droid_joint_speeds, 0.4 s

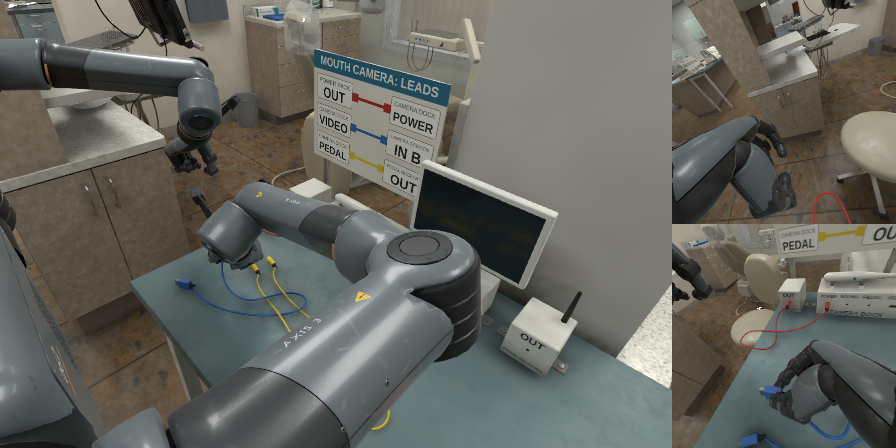R joints 92 23 -88 94 -115 42 -63, 402 253 65, -31 61 -73, 94 10 -32, 0, tips 21 34 123, 24 55 125, 6 44 67, -13 40 60. L joints 93 101 -96 107 -108 95 -41, 480 453 151, 26 4 -97, 35 -94 5, 10, tips 17 -28 108, 26 -65 109, 6 -44 75, -13 -40 67. Torso joints 624. Base. Camera 160 -329 586, 56 58 -59, 74 -67 3

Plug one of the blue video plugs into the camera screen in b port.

[-0.05, 0.43, 0.05, 0.11, 0.43, 0.32, 0.19, 1.00, 0.000, 0.000, 0.000, 0.000, 0.000, 0.000, 0.000, 0.000, 0.000, 0.000, 0.000, 0.000, 0.00, 0.00, 0.00, 0.00, 0.00, 0.00, 0.00, 0.90, 0.000, 0.000, 0.000, 0.000, 0.000, 0.000, 0.000, 0.000, 0.000, 0.000, 0.000, 0.000, 0.000, 0.000, 0.000, 0.000]
